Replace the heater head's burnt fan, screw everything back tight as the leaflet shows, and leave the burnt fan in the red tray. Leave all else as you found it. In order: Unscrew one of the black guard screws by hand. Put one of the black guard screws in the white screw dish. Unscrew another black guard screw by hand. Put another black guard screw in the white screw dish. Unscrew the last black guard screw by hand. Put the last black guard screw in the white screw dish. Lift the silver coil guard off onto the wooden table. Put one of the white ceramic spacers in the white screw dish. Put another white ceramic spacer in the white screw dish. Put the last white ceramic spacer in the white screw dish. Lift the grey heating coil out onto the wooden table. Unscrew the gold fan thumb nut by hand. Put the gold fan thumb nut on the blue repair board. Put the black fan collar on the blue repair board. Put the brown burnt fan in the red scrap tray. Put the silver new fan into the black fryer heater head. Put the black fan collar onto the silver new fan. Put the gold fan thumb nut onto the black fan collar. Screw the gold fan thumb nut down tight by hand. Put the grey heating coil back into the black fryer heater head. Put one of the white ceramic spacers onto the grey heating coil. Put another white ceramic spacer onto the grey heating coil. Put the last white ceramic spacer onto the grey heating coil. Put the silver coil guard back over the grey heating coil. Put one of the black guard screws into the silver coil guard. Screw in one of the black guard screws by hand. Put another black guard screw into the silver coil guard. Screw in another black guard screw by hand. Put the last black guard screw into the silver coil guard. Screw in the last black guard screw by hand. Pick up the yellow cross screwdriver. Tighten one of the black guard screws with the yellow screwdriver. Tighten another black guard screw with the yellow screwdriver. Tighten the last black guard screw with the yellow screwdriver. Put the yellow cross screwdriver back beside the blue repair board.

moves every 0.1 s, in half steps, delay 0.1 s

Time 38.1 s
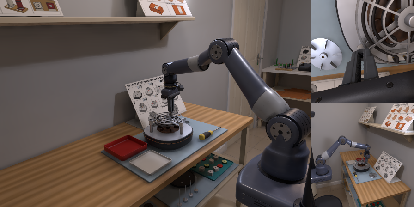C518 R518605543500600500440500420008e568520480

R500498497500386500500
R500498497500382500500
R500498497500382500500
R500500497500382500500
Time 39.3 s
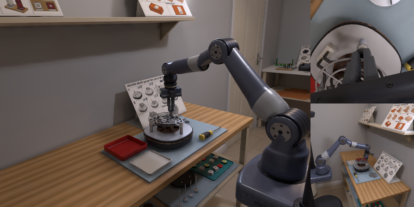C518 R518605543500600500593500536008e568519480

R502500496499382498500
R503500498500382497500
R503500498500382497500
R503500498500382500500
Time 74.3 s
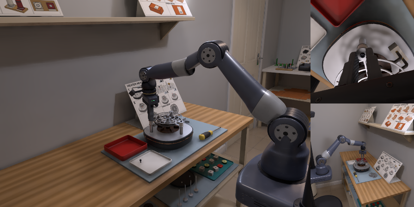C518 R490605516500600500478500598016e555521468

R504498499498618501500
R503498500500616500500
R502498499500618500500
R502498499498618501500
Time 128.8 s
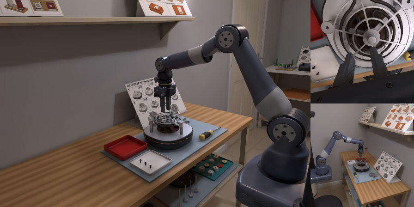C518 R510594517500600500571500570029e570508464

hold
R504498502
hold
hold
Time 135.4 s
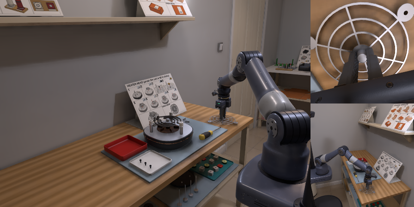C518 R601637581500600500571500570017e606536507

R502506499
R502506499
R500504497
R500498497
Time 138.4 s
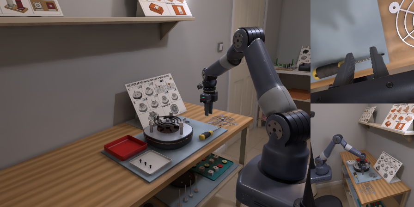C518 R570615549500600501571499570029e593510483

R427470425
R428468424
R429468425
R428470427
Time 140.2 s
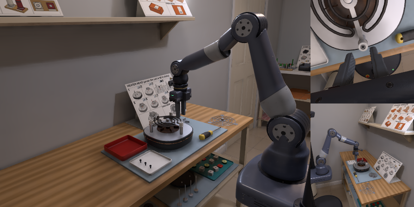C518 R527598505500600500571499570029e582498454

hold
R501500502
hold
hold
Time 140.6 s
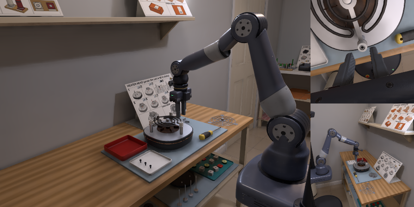C518 R528598506500600500571499570029e582499455

R502506499
R503514498
R503524498
R502530499
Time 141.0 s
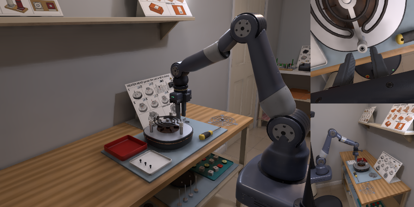C518 R528600505500600500571499570029e581499455

R502534499
R503532500
R503522500
R502514499
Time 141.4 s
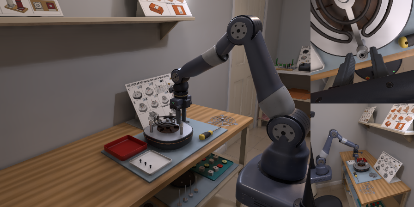C518 R528607505501600500571499570029e579500457

R502506499
hold
hold
R503498500500500500471
hold
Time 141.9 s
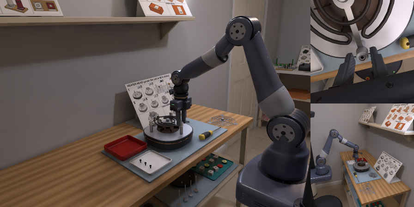C518 R528609505501600500571499570029e578501458

hold
hold
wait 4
R500492500
R500484500
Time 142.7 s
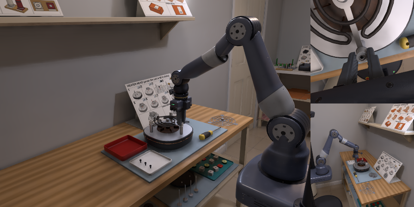C518 R528609505501600500571499570019e578501458

R500474497
R499466496
R487468490
R474476482
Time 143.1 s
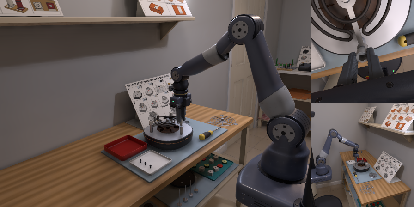C518 R528604505500600500571499570019e580500456

R458494471
R446512461498500501500
R431532451
R425544446
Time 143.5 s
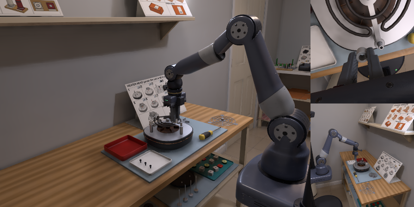C518 R519602499501600500571499570019e576501454

R422552443
R424554445
R426556448
R432558453
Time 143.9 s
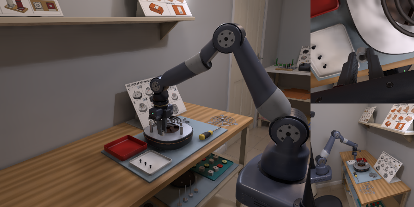C518 R502613487501600500571499570019e563507453

R446554461500500503500
R458544471
R474532479
R486522488
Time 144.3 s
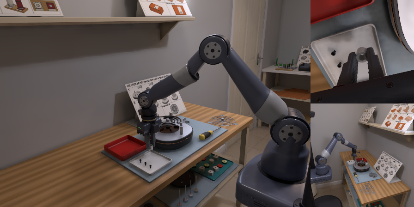C518 R489625478500600500571500570019e552516452

R496510495
hold
R503498500
hold
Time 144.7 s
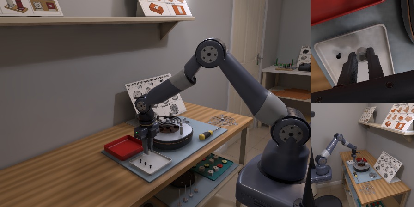C518 R487628476500600500571500570019e550518452

hold
R503502500
R503506500
R503508500
R503508500
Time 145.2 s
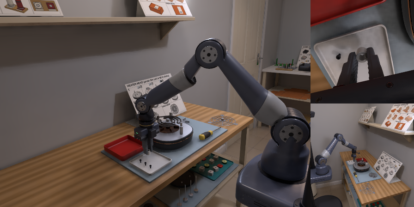C518 R487629477500600500571500570019e549518452

R503508500
R503508500
R503508500
R503508500
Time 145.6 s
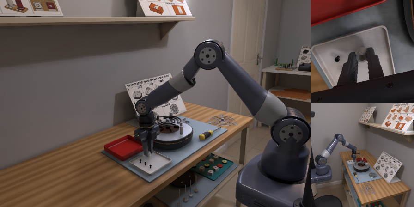C518 R487631477500600500571500570019e548519452

R503508500
R503508500
R503506500
R503506500
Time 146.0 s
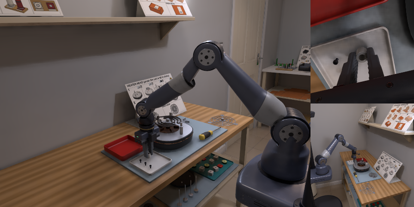C518 R487634477500600500571500570019e547520453

R502506499
R503498500
hold
hold
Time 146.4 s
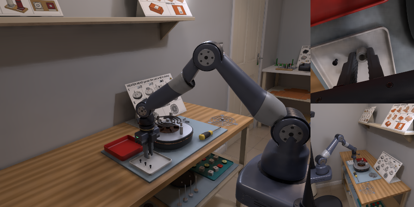C518 R487634477500600500571500570019e547520453

hold
hold
hold
R502498499500500500511
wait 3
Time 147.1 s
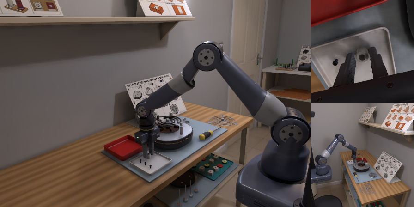C518 R487634477500600500571500570030e547520453

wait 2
R503492500
R503484500
R502472503
R502462506
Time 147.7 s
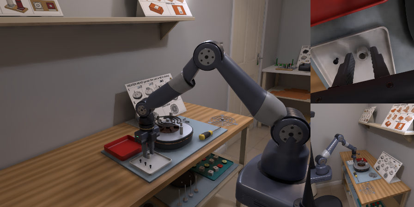C518 R487632477500600500571500570030e548520453

R503450518
R506442531
R508436547
R507434560
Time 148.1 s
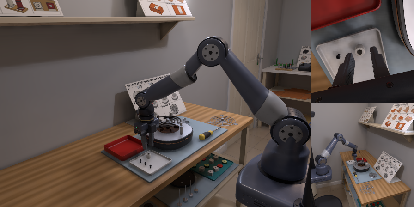C518 R487622481500600500571500570030e552516453

R508436571
R509438578500498500500
R509442583
R509450583
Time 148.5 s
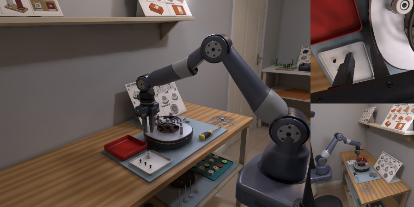C518 R488608496500600500571500571030e556515458

R509462573
R508470561
R506480545
R504490529
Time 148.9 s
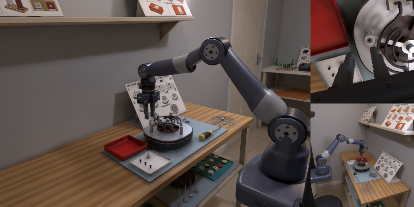C518 R489600512500600499570501571030e557518465

R504494515
hold
hold
hold
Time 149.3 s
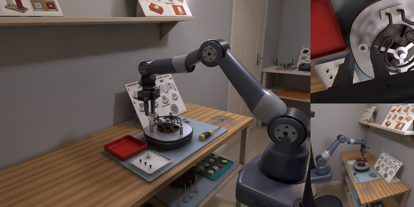C518 R490598516500600500570500571030e556519468

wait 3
R502498499
hold
hold
R503498498
hold
R503502498
R504508499
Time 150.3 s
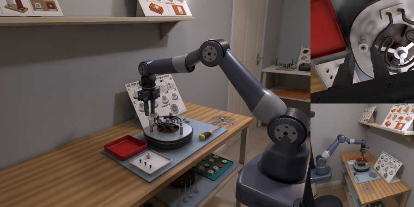C518 R490598516500600500570500571030e556519467

R504516499
R506526501
R504532499
R504534499
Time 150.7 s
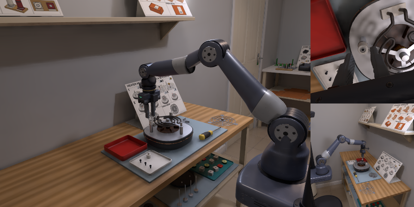C518 R490602516500600500570500571030e556520468

R503528498
R504518499
R503508500
hold
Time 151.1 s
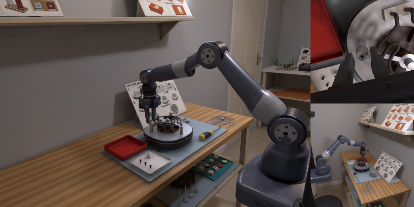C518 R490609516500600500570500571030e555521469

R502500499
R502498499500500500470
hold
hold
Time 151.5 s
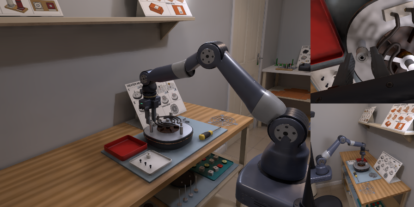C518 R490609516500600500570500571027e555521469

hold
hold
hold
R503492500
R503484500
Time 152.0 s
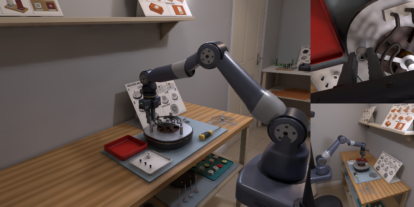C518 R490609516500600500570500571019e555521469

R503472498
R502466496
R502466486
R504474472
